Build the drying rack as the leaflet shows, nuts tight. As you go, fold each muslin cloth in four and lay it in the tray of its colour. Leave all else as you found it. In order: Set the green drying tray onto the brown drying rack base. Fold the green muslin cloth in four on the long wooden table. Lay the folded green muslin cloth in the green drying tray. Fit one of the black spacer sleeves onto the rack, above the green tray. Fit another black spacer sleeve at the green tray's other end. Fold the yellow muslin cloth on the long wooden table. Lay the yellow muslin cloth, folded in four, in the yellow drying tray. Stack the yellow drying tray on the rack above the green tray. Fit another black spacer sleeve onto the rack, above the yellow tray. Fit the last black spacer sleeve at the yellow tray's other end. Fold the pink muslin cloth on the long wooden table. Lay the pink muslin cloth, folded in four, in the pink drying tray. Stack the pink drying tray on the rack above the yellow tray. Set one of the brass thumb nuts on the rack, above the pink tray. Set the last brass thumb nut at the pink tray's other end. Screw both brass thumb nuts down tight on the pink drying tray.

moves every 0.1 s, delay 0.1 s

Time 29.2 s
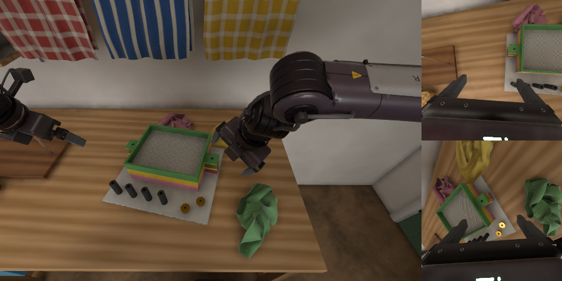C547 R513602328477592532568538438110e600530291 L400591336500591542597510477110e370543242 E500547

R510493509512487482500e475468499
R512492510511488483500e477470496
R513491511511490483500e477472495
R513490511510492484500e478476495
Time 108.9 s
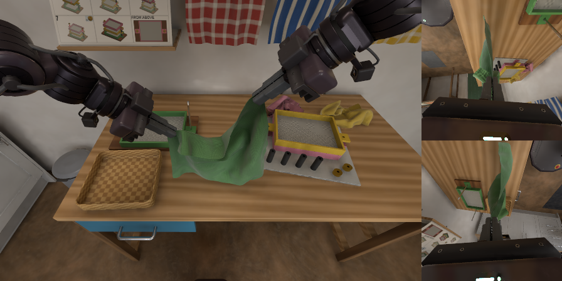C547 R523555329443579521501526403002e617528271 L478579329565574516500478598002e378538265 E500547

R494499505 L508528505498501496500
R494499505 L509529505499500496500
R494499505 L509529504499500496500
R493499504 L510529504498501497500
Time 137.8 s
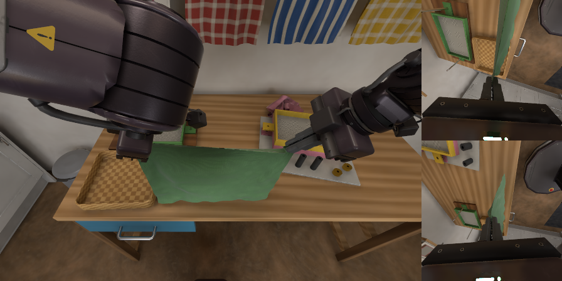C547 R542574313458586528500531405002e627539253 L459574313457586528500531405002e428484261 E500547

hold
R499502502 L499503502
R499505505500500500500 L499506505499500500500
R499509508499500500500 L499509508498500500500
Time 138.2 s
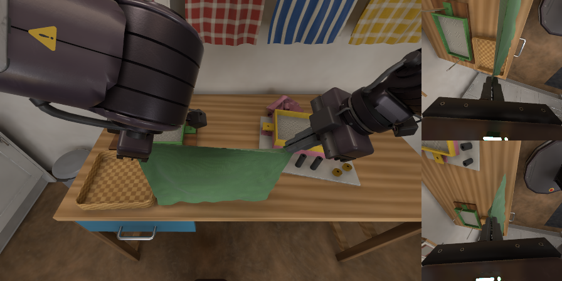C547 R542575314458586528500531405002e627539254 L459575314457586528500531405002e428484262 E500547

R500511511498500500500 L500511511
R500513513 L500513513499500500500
R500513513499500500500 L500514513498500500500
R499513513498500500500 L499514513e509505513
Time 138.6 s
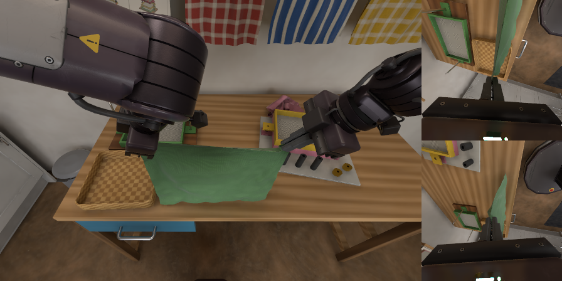C547 R542580319457587526500528404002e627539256 L459580319457587526500528404002e431486267 E500547

R499514514 L499514514499500500500
R499514514499500499500 L499514514498500499500
R500514514498500499500e495498512 L499514514
R499513515e495497511 L498514515499500500500
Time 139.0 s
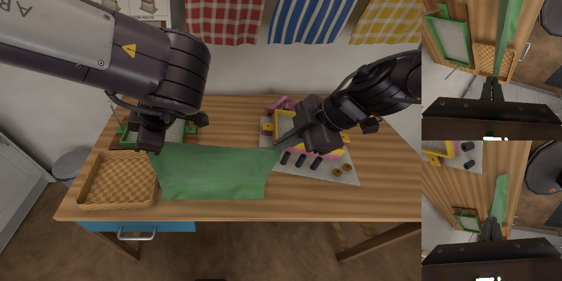C547 R542586325457588523501526403002e625540261 L459586325457587523500525403002e434489273 E500547

R499513515499500500500 L499514515499500500500
R500513514498501500500 L499513514498500500500
R500513514 L499513514
R499513514499500500500 L499514514499501500500
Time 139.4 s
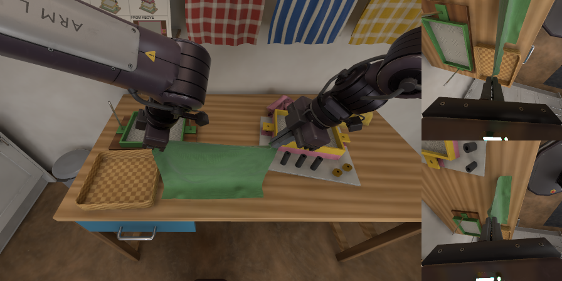C547 R542593332458588520500523403002e623539265 L459593332457588520500523403002e437493279 E500547

R499514514499500500500 L499514514498501500500
R499513515498500500500 L498514514
R499513515 L499513515499500500500
R499512515499500499500 L499513515499500500500
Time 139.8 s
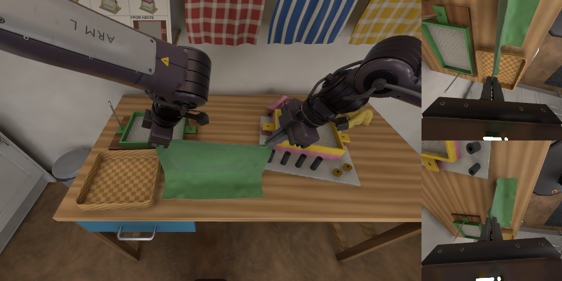C547 R542599339457589518500520402002e620540270 L459599339457588518500520402002e441498285 E500547

R500513515499500499500 L499513515498500499500
R499513515498500500500 L499513515
R499513514498501500500 L499513515499500500500
R499512515 L499513515498500500500e505520516
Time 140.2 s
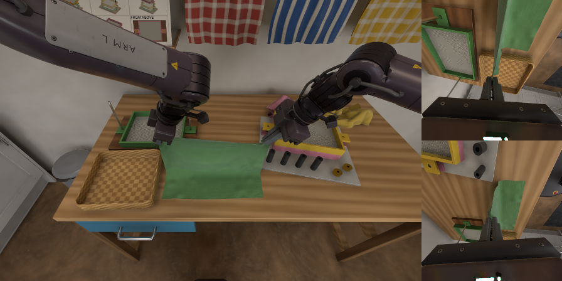C547 R542604345458589516501518402002e617541276 L459604345458589516500518402002e444503290 E500547

R500512515499500500500 L499512514e504521516
R499511513498500500500 L498512513499500500500
R499510512e488498513 L498511512499500500500
R499508509499500499500e490498511 L499508509499500500500
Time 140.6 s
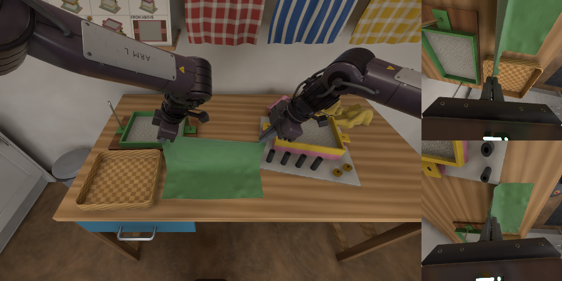C547 R542611353457589513500515401002e613542281 L459611353457589514500515401002e446510295 E500547

R500505506 L499505506
R500502502 L499502503
hold
R499499499
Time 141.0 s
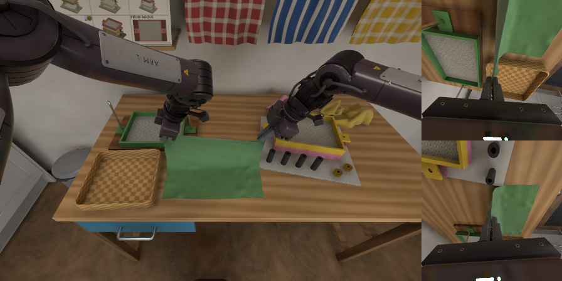C547 R542614356458590512500514401002e610542284 L459614356457590513500514401002e448513296 E500547

hold
hold
hold
R499501496501500500500 L499501496501500500500
R499502493502500500500 L499503492502500499500
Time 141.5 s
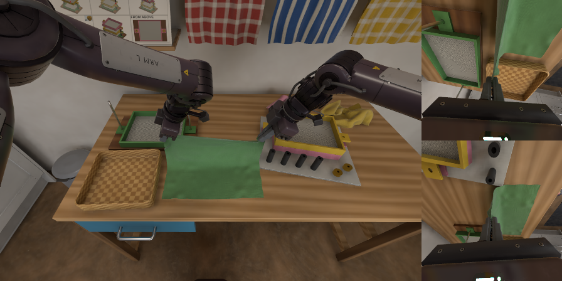C547 R542614357458590512501514401002e610542284 L459614357457590513500514401002e448513297 E500547

R499504490503500500500 L499505489503500499500e489502502
R499505488504500500500 L499506487504500499500e485505504
R499507486505500500500 L498508485504500499500e487504503
R499508486505501500500 L498508484505501499500e490502501
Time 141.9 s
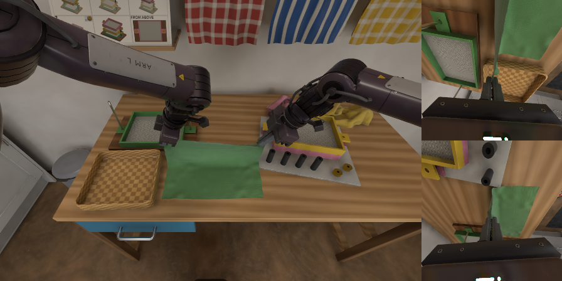C547 R542616353458589516501518402002e614543281 L459616353458589517500519402002e443513297 E500547

R499509486505501499500 L499509484506501499500
R499509486506500499500 L499509485506500499500
R499510486506500499500 L499510486505500499500
R500511486506501498500 L499511486505500499500
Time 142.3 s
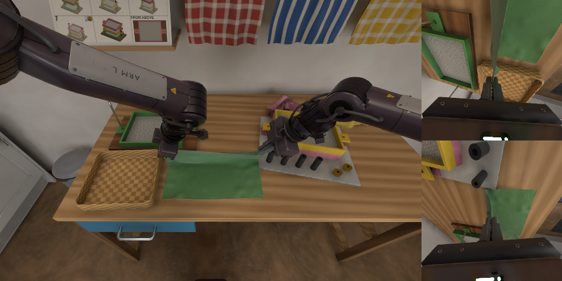C547 R541620347458588524500526404002e619546275 L459620346460588525500527404002e439513297 E500547

R500511486506501498500 L499512486506500499500
R499511486506500498500 L499512487506500499500
R499511486505500498500 L499512487505501499500
R499511486505501498500 L499512486505501499500
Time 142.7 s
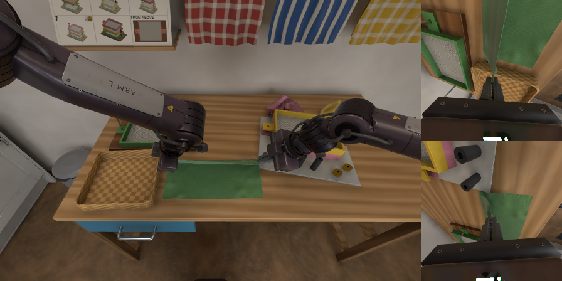C547 R541625342461586532500535406002e622549269 L459625341461586532500535406002e437514298 E500547

R500511487506501499500 L498512486506500499500
R500512487506500499500 L499512487506500499500
R500512487506501499500 L499512488506500500500
R500513488506501498500 L499512489506500500500
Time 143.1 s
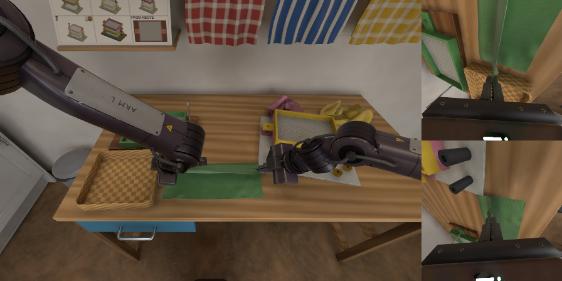C547 R542631336462584539500542409002e625552265 L459631336462584539500543409002e438517299 E500547

R499513488506501498500 L499512489506500500500
R499512488506501499500 L498513488506500500500
R500512487506500499500 L498513489506500500500
R500512488506500499500 L499513489505500500500
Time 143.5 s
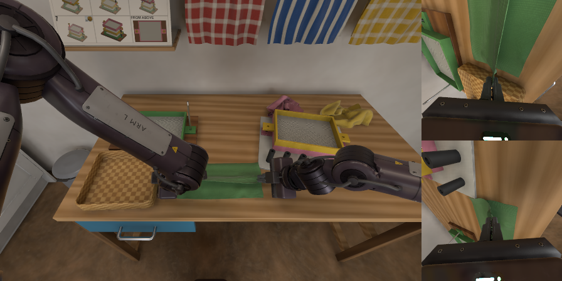C547 R541637331465581547500550414002e626555260 L459637331462580547500551414002e443521301 E500547

R499511489504501499500 L499511490504500500500
R500510490503500499500 L499510491503500500500
R500508491503500500500 L499509493502500500500
R499506493 L499506495502500500500
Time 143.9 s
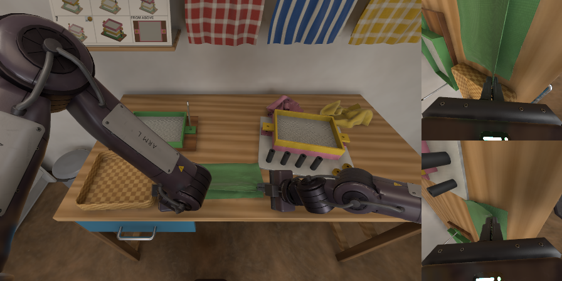C547 R542642327466578552500556417002e627557257 L459642327462577552500556417002e448527304 E500547

R499502496
L499500498
hold
hold
hold
